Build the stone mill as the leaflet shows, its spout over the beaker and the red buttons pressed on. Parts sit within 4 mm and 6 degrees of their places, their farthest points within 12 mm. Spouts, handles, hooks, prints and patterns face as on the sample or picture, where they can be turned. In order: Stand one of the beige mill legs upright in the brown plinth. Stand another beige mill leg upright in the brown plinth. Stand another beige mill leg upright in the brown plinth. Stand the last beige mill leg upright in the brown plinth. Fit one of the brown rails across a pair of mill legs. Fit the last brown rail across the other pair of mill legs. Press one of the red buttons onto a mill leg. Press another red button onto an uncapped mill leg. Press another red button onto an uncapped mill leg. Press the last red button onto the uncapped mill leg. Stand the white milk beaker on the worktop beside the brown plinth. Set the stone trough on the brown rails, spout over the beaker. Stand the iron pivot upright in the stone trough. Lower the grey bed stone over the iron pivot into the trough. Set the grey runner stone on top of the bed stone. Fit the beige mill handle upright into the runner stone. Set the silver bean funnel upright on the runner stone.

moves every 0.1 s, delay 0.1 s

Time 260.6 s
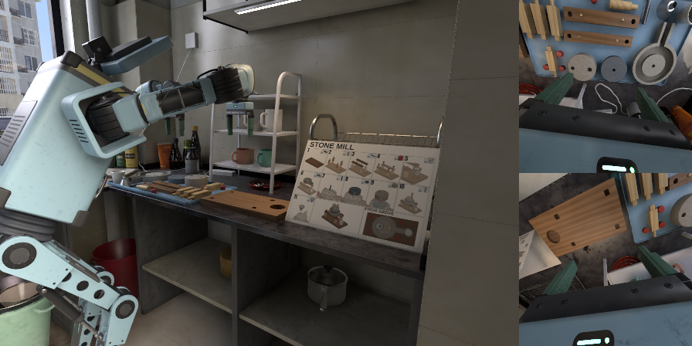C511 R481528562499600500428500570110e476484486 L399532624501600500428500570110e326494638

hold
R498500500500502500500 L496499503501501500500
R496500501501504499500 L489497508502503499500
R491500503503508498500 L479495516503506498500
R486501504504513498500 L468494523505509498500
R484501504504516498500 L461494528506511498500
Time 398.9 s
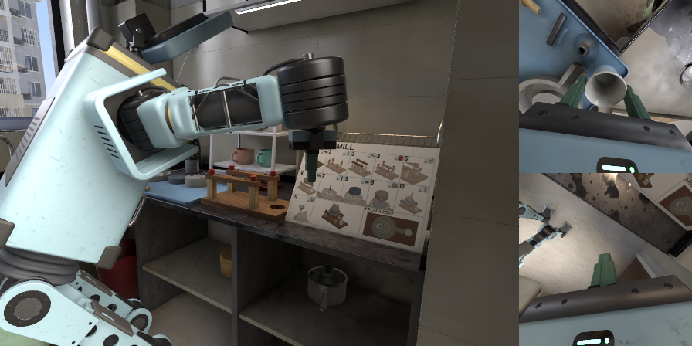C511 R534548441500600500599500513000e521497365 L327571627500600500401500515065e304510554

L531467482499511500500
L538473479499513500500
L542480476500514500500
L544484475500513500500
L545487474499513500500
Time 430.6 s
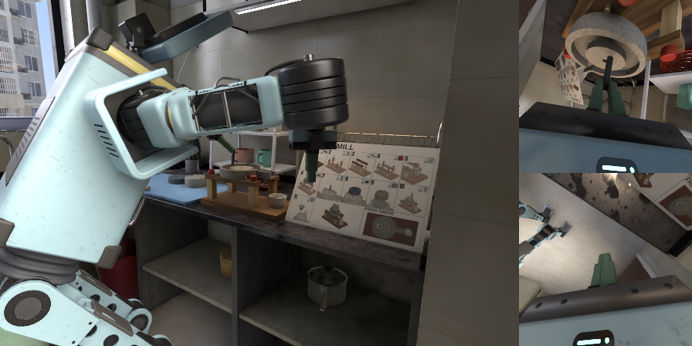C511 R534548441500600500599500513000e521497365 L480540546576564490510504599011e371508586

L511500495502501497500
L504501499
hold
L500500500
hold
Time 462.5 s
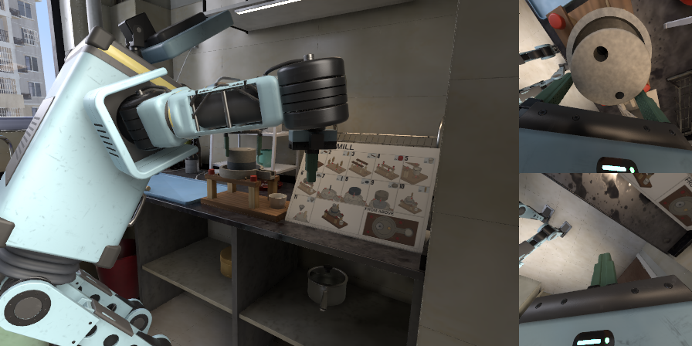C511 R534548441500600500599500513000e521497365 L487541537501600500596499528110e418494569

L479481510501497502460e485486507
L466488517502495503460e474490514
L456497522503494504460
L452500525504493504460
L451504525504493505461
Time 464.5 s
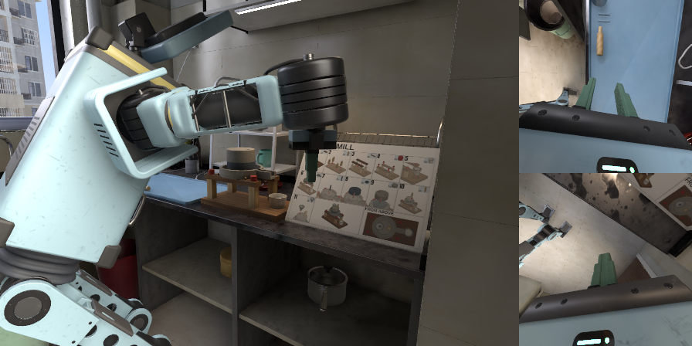C511 R534548441500600500599500513000e521497365 L390552584470592523571506570035e328506575

L461529520506494503500
L466534517506494503500
L472538514506494503500
L480537511506495502500
L487532507505496501500
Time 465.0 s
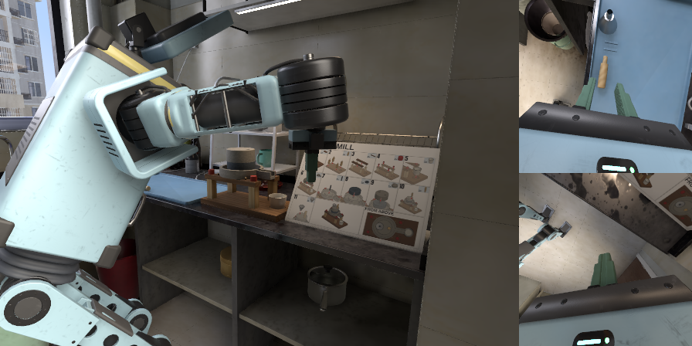C511 R534548441500600500599500513000e521497365 L371570594461588528562502578035e317510568

L493521503503497501500
L498510501
hold
hold
hold
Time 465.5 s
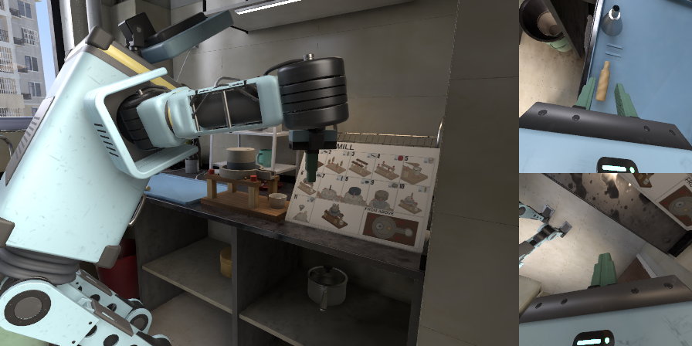C511 R534548441500600500599500513000e521497365 L368578595459586530560500580035e318511568

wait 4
L501501500
hold
hold
hold
L500505500
L501511499
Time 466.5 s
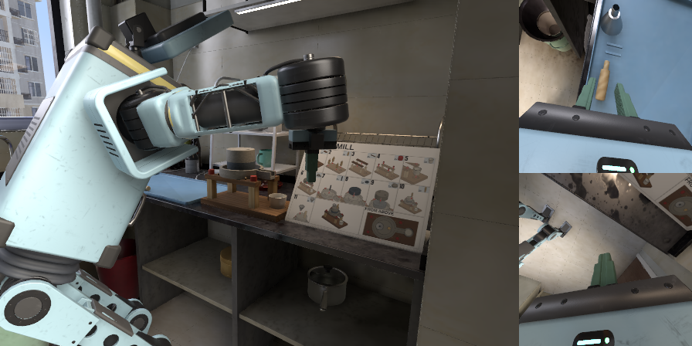C511 R534548441500600500599500513000e521497365 L369578595459586530559500580035e318511568

L501519498
L501524498499500499500
L501523499
L501519500
L501514499
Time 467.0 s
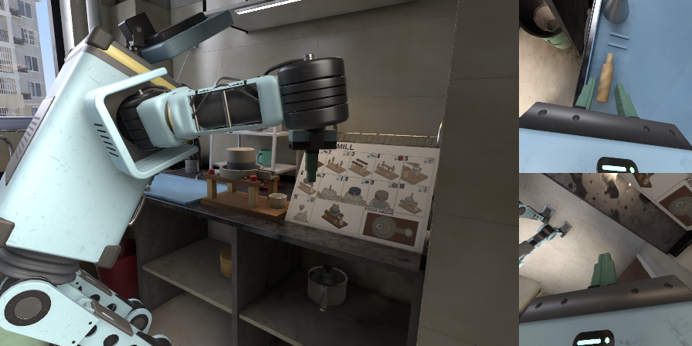C511 R534548441500600500599500513000e521497365 L369589595460587530559500580035e322512571

L500507500
L500503500
L500502500500500500493
hold
hold
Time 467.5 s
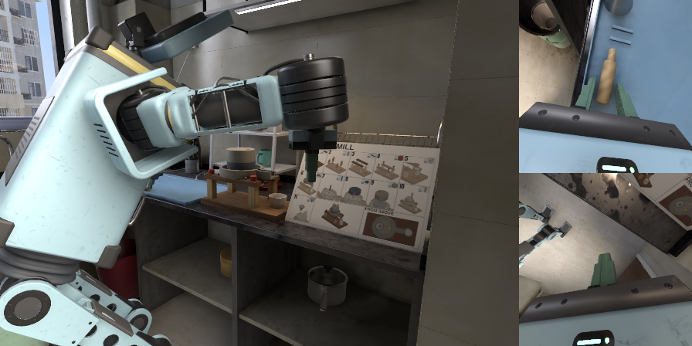C511 R534548441500600500599500513000e521497365 L369592595460587530559500580029e323512571

hold
L500502501500500500471
hold
hold
hold
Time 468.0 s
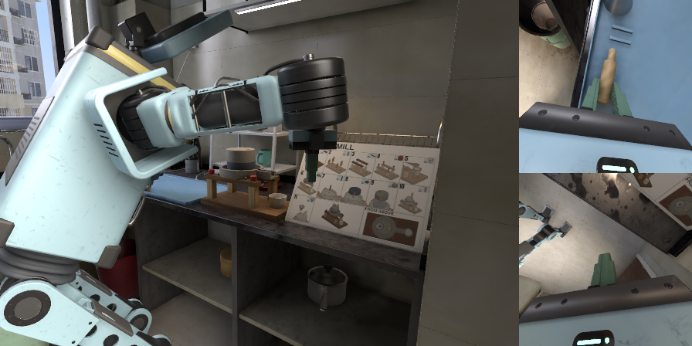C511 R534548441500600500599500513000e521497365 L369592595460586530559500580022e323512572

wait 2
L499497500
L499491500
L501478500499500498500
L503467499497500496500
L507459497495500494500e485500487
L511454494493500491500e486502488
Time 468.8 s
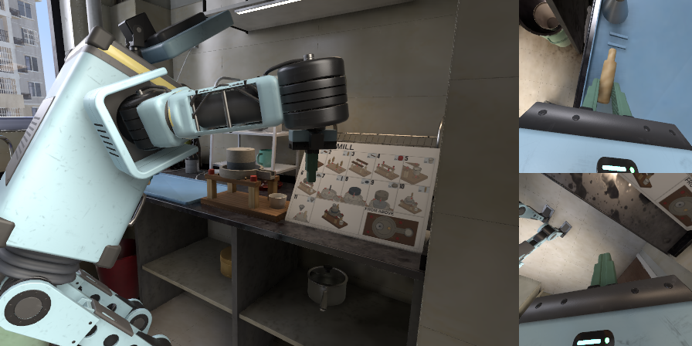C511 R534548441500600500599500513000e521498365 L370581594464589527559500580022e317511567

L517453491492499489500e493501492
L523454489491499488500e500499500
L530458487491500488500
L535462484491500488500
L539466482490500488500
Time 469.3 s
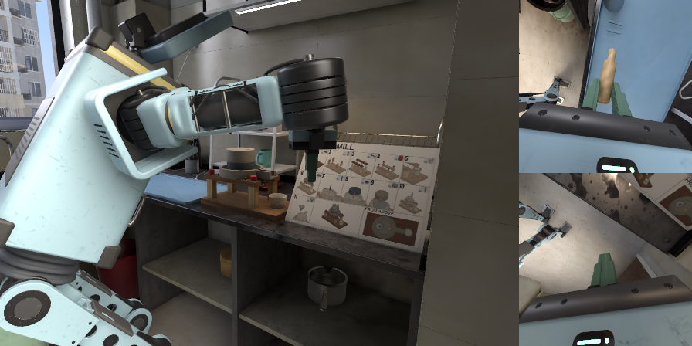C511 R534548441500600500599500513000e521497365 L383556588485598512559499581022e318510568

L542469480490500488500
L544472479491500487500
L546475479491500487500
L547478478490500487500
L548480478490500487500e523487511
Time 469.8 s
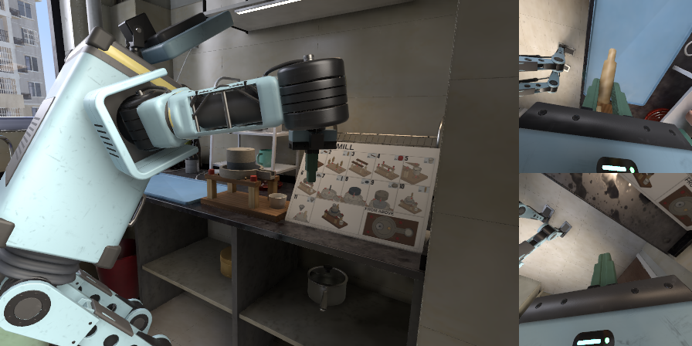C511 R534548441500600500599500513000e521497365 L407540577508600494559500581022e330504576

L549482477491500487500e525485510
L550483476491500487500
L551485476490500487500
L551487477490500487500
L551489477491500487500
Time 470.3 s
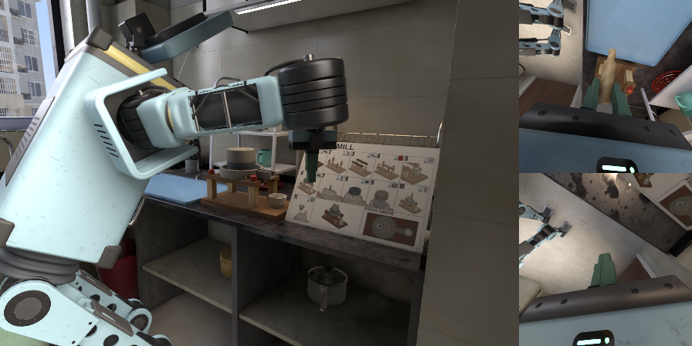C511 R534548441500600500599500513000e521497365 L435530564532592477559500581022e345497581

L551489477491499487500e527495507
L551490477490499487500e529493505
L551491477491500487500
L550492477491500487500
L551492477491500486500
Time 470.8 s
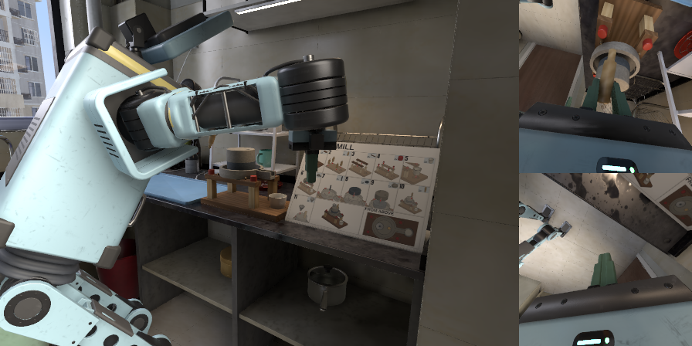C511 R534548441500600500599500513000e521498365 L463524551552577462559500581022e362495585

L551494477491500486500e534504502
L549494478491499487500
L543496481492499489500
L534498486493500491500
L522499491496500494500
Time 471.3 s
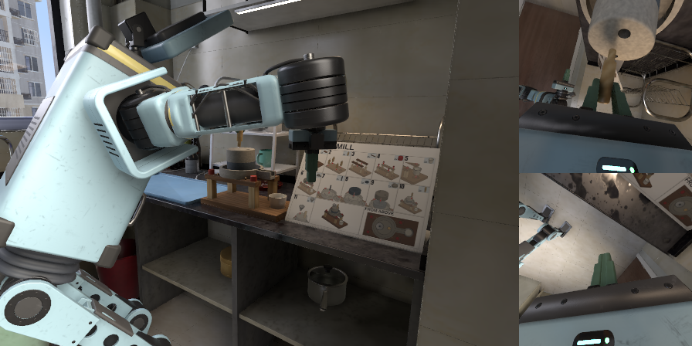C511 R534548441500600500599500513000e521497365 L489520539567556451559500581022e380499585

L510500496499499497500
L504500499
L501501500500500499500
hold
hold
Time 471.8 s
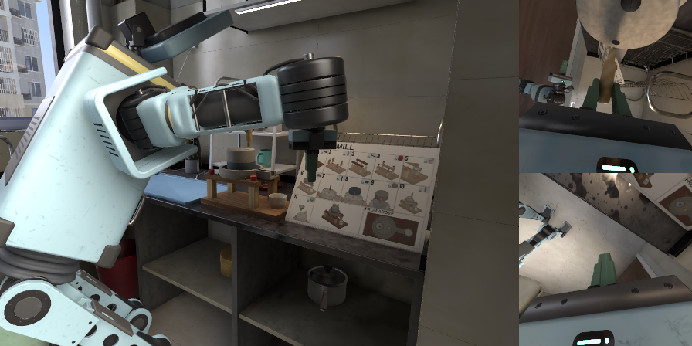C511 R534548441500600500599500513000e521497365 L493520538570551450559499581022e382500585

hold
L499502501
L499505502
L499508502500501501500
L499509502e500500500
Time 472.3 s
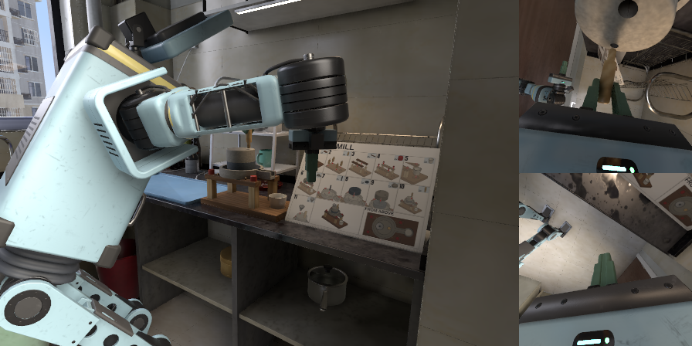C511 R534548441500600500599500513000e521497365 L493522538569552450559500581022e381502585

L500509501500500500500
L500510500
L500510500
L500509500
L501508500
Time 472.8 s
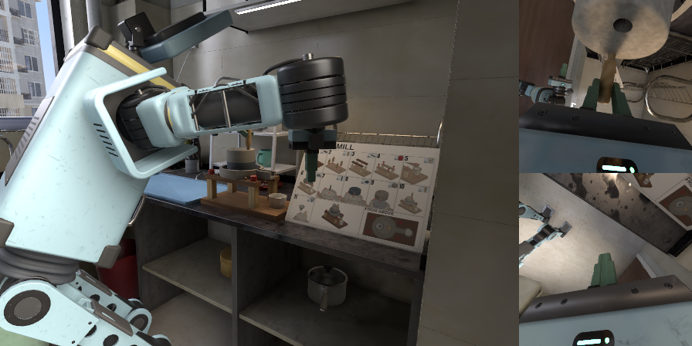C511 R534548441500600500599500513000e521497365 L493525539570551449559499581022e380502585

L501507500500500501500
hold
hold
L501508499
L501511499
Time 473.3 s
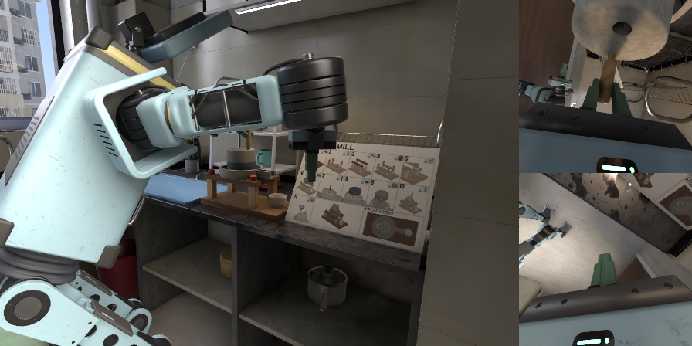C511 R534548441500600500599500513000e521497365 L493525539570551449559499581022e380503585

L501513499501500502500
L502514499
L502514499
L502513499
L501511499501500502500
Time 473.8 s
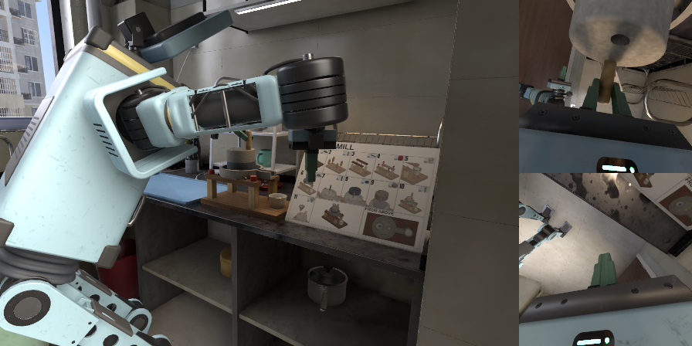C511 R534548441500600500599500513000e521497365 L493528539570551450559499581022e381504585

hold
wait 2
L500507500
L499503500501500502520
L499502500
hold
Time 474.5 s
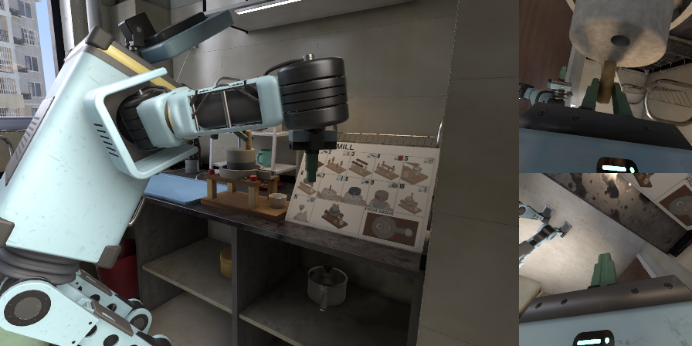C511 R534548441500600500599500513000e521497365 L493529539569552450559499581039e380504585

hold
hold
L498497502
L494493505
L486486510
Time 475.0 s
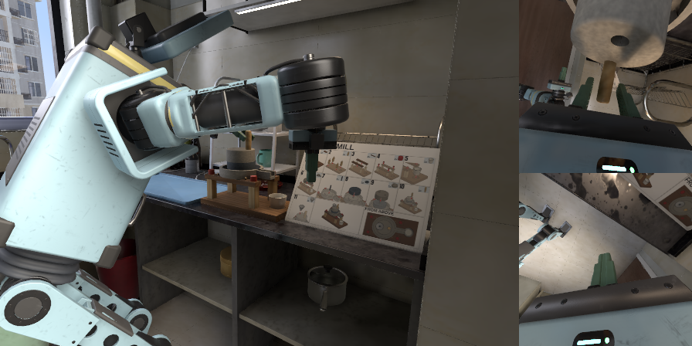C511 R534548441500600500599500513000e521497365 L491527539569553450559499581042e379503585

L479481514501501501500
L470483518503502501500e471492501
L462488522506503501486
L455494524509504502500
L451501524511505503500
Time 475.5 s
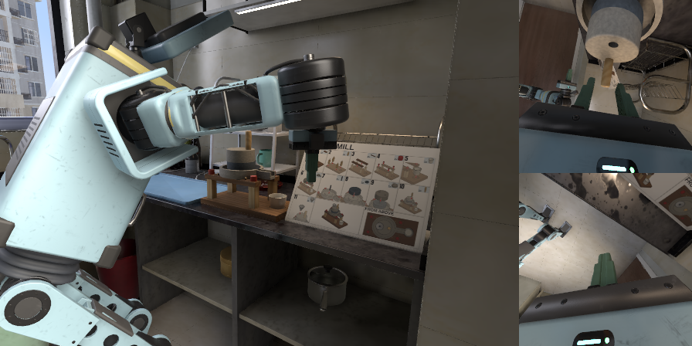C511 R534548441500600500599500513000e521497365 L473520550566558453562493578028e362501585

L450505525511506504500
L450505525511507504500
L449506525511507504500e461502489
L449507525511507504500e463501487
L450507525511507504500
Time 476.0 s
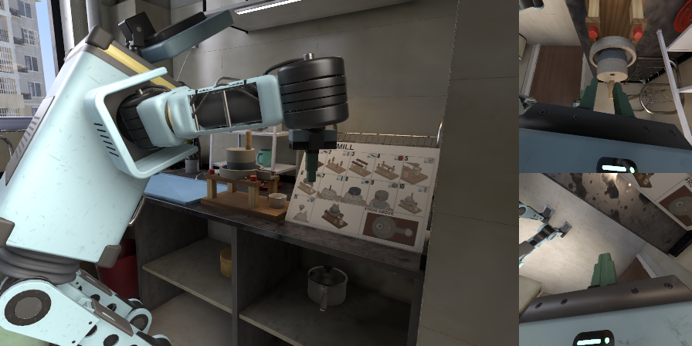C511 R534548441500600500599500513000e521497365 L445522563556572459571482568028e340502580

L450507525511507504500
L450508526511507504500
L449509526511508505500
L449509525510508505500
L451509525510508505500
